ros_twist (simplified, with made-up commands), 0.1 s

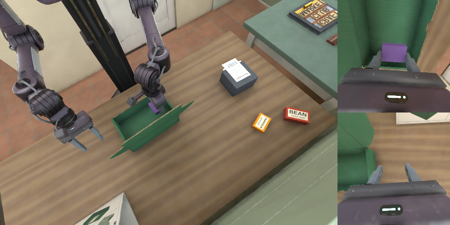R 469 -245 140, 43 2 -90, 5 -100 0, 60. L 448 45 85, 0 1 -100, -100 -4 0, 58. Base. Camera 786 -39 732, -39 15 -91, 54 84 -9

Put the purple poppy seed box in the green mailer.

right_twist: {linear: {x: 0.000, y: 0.004, z: 0.001}, angular: {x: 0.00, y: 0.00, z: 0.00}}
right_gripper: {position: 0.060}
left_twist: {linear: {x: 0.000, y: 0.004, z: -0.126}, angular: {x: 0.00, y: 0.00, z: 0.00}}
left_gripper: {position: 0.055}
cmd_vel: {linear: {x: 0.000, y: 0.000}, angular: {z: 0.00}}
